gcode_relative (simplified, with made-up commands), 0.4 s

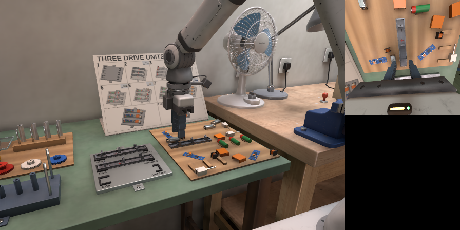R 501 186 896, 0 0 -100, -100 -4 0, 34. Camera -95 420 1172, 89 -32 -33, -34 -94 0

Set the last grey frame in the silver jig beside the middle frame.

G91 G1 X0.2 Y-35.1 Z-0.2 A0.1 B0.0 C-0.2 S33.9
